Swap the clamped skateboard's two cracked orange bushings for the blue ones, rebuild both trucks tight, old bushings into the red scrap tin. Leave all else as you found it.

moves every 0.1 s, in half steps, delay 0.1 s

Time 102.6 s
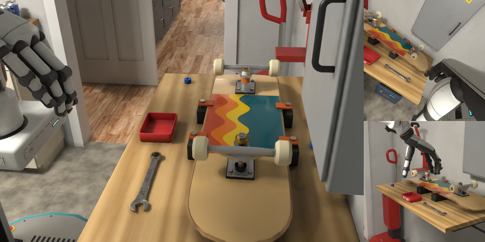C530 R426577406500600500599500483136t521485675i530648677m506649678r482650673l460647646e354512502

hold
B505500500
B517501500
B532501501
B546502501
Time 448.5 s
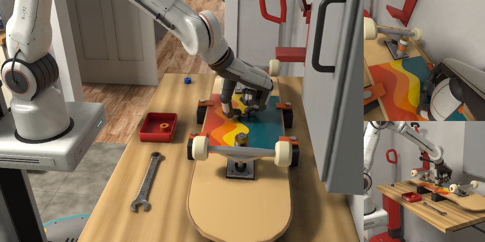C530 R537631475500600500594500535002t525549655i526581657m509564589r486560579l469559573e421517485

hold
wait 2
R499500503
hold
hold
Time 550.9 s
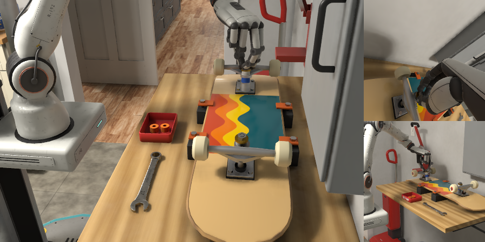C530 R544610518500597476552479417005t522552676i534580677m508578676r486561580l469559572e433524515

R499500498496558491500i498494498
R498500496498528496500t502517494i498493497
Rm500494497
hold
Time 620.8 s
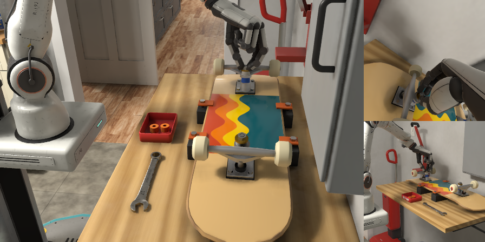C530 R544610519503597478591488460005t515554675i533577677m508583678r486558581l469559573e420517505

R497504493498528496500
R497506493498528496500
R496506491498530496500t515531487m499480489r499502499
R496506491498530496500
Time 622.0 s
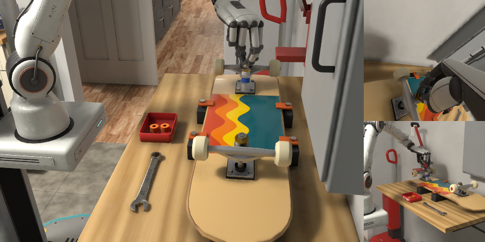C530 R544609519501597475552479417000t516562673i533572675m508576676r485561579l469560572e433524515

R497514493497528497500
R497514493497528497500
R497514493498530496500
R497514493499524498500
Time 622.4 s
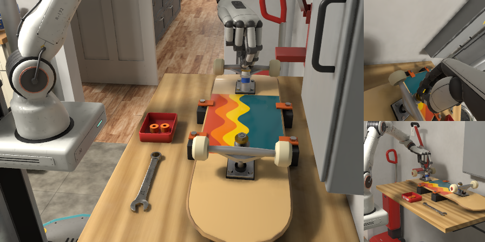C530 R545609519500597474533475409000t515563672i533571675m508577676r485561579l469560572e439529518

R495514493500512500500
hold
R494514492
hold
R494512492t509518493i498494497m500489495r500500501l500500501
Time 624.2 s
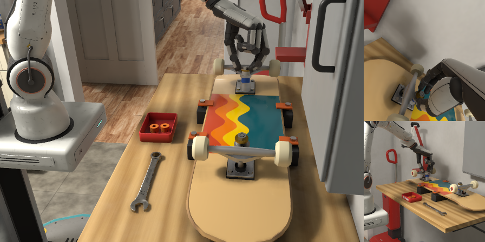C530 R544610518501597477598494479021t522545677i534587678m509587678r486557594l470555585e417516503

R500494496504482500500
R499496498
hold
hold
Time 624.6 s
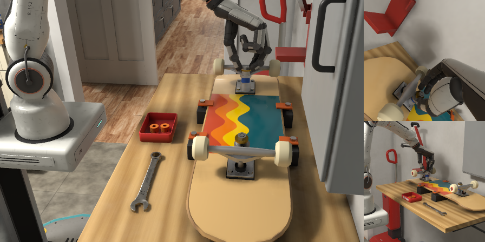C530 R544610518502598479600497498020t522545676i534587678m509587678r486557594l470555585e415515500

hold
Rt499503500i500496500m500496500
Rt499504500i500495500m500495500
Rt500504500i500495500m500494500
Rt500504500i500495500m500494500
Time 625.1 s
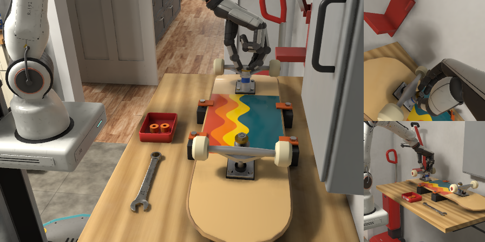C530 R544610518502598479600497497013t521548677i534584678m509583678r486557594l470555585e414515500

Rt500501499i500498499m500498499
Rt501514495i498493497m499493496r500500498l501501498
Rt503526490i497488495m499487493r500500496l501501496
Rt504531488i497485495m499484492r500500496
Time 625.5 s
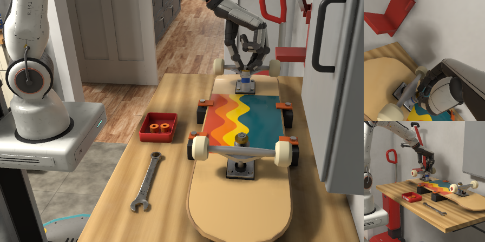C530 R544610518502598479600497497008t521551675i533581677m508582678r486557591l470556583e414515500

R497498497500502500500t503523492i498489496m500487493r500500496l501501496
R498500496500504500500t502520494i498491497m500488494r500500496l501501496
R499502498499508498500t502519493r500501496
R497502499501514497500t502521492m499487493r500501496l500501497
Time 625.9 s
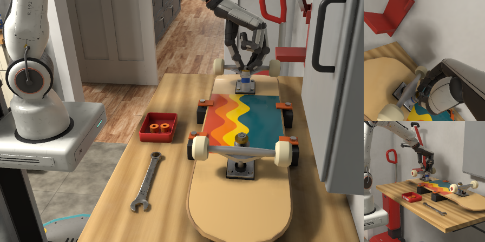C530 R544610518502598479600497495008t521552676i534580678m509582678r486557587l470557578e415515500

R497504497501520497500t503525491i498489496m499485493r500501496l500501497
R498504496498524496500t504528489i497487495m499483491r499501496l500501497
R498506496498528494500t505529488i497486494m499482490r499501497l500501497
R498506496499530494500r499501497
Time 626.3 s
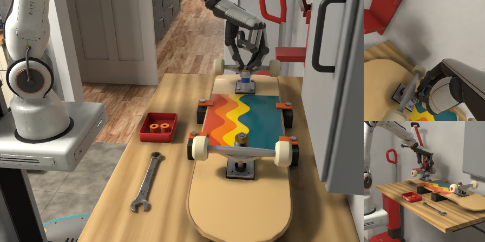C530 R544610518503598478597492478007t519552675i534579677m510583679r486558581l469559574e416515502

R498504496500530496500i497488495m498481490r500502498l500501498
R498504494498530496500
R498504494498530496500
R498504494498530496500t510529489r499502499
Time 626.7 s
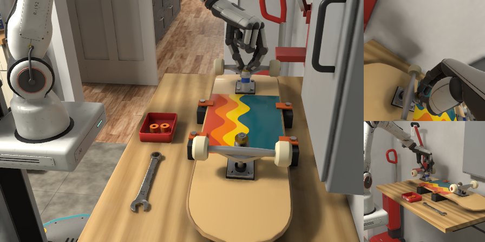C530 R544610518503597477590488458006t516553675i534578677m509583679r486560580l469560572e420517505

R498506494498530496500
R498506494498530496500
R495506493498530496500t513529488m498479489
R495506493498530496500
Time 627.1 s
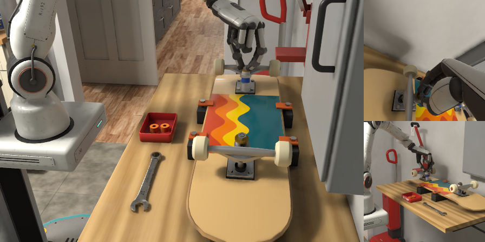C530 R545610518502597476580484443005t515553675i533577676m510583679r485561579l469560572e423518508

R495506493498532496500t515529489
R498510496498532496500t509525490m499485492
R501514497499528498500t507521492i498491497m500491496
R500514496500516500500
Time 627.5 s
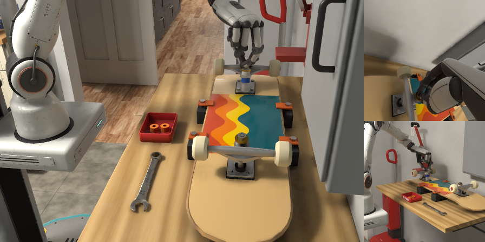C530 R544609518501597476564480425000t516561672i533574675m508575675r485561579l469560572e429522512

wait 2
Rt508521491i498491497
Rt507516493i498494497m499493496r500499502l501499502
Rt506501499i500504500m499502499r500500505l502497504
Rt505487503i501513502m500511502r501495509l501497509
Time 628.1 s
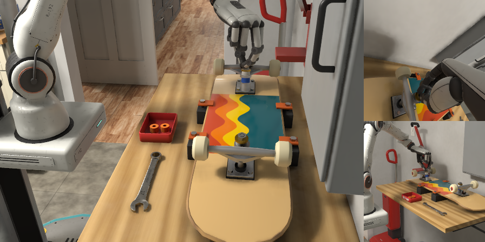C530 R544609518501597475562480424000t516561673i533574676m509575676r485561580l469559572e430522513

Rt505482505i501514503m500512503r500498507l501498506
Rt506480505i501514503l500499503
R497514497t506479506i500505501r500500503l500500502
Ri500501500r500500503l500500502
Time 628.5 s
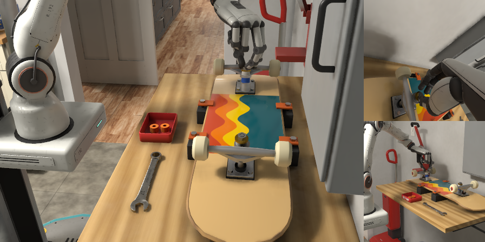C530 R544611518500597476562481424023t521544676i534590678m509588678r486558588l469556580e431523513

Rt500499500i500498500r500500503l501500502
R498486501t500502500r500500503l501500502
R498468505l501500502
R499452507t499503500r500499502
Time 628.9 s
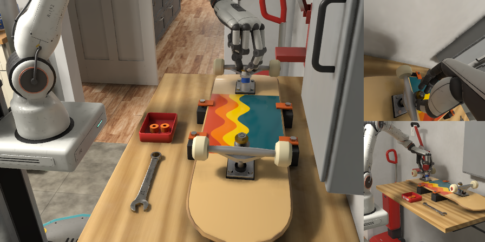C530 R544609518500597475562481424025t522542677i534589678m509588678r486558593l470556583e430522513

R499452507
R500466504
R499486503
hold
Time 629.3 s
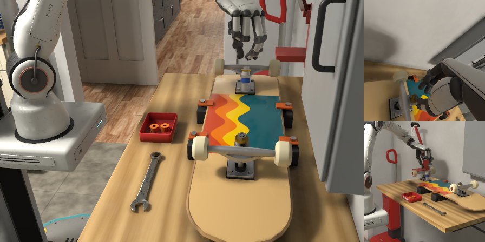C530 R545601520500597476562481424023t521544677i534588678m509588678r486557594l470556584e429522513

hold
R497500497500476504500t500502500i500499500m500499500
R496504495502450510500
R494504492503440512500
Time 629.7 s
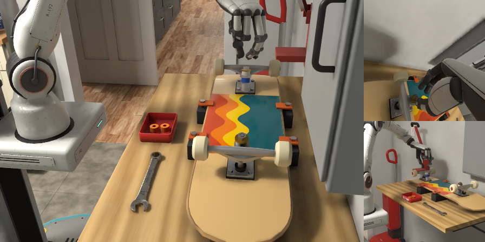C530 R545602520500597475571482432021t521545677i534588678m509588678r486557594l470556584e425519510

R497504493503440512500
R498504496505440511500
R498506494505438511500
R495506493505440511500
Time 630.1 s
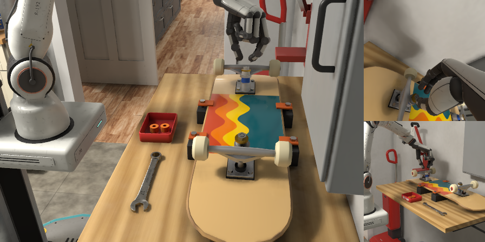C530 R545603519500597476593491465020t522546677i534588678m509587678r486557594l470556584e418516504

R495506493506444508500
R497510493504464505500
R499516492503486501500
R498524494
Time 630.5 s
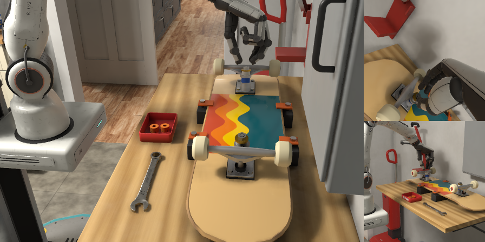C530 R544605518502598479600498501020t521546677i534588678m509587678r486557594l470556584e414515500

R497524493
hold
R498502496
hold
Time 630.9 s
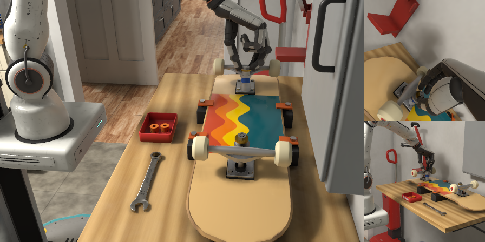C530 R544610518502598479600498502020t522546677i534588678m509587678r486557594l470556584e414515500

hold
Rt500507500i500494500m500494500
hold
Rt500502499i500494499m500494499
Ri500496500m500498500
Rt500510497i499496499m500496498r500500498l500500499
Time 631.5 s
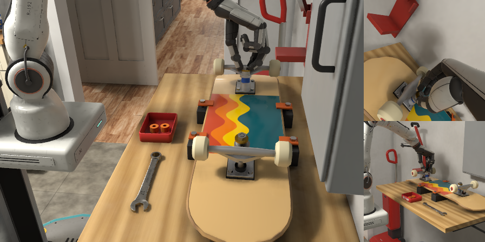C530 R544610518502598479600498502012t521549678i534583678m509582679r486557594l470556584e414515500

Rt501512498r500501497l500500498
R497500497500502500500t501512498m500496498r500501496l500500497
R497500497501506497500t501511497i499496498m500495497r500501497
R499502498501510497500t501511497i499495498m500493497r500501497l501500498
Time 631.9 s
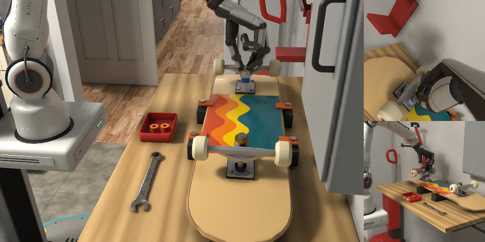C530 R544610518502598479600498502009t522551677i534582678m509583679r486558591l470556582e414515500

R499502498499514498500t501512496i499494498l501501498
R499502498498528494500
R497502499498548490500t502514496m499491496r500500498l500501498
R499502498496562486500
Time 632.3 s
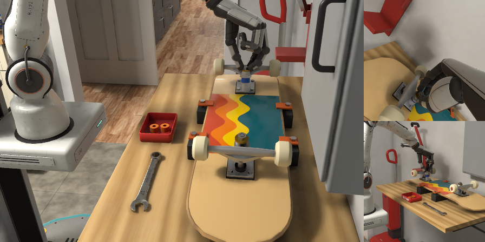C530 R544610518502598479599496489009t520552677i534581678m509583679r486558588l470557580e415515501

R499502498495574485500t504515495i498493497m499490495
R499502498495582485500
R500502500495584485500t507517495i498492497m500489495r499501499l500500499
R503502501495584483500t508518495i498491497m500493497r499501498
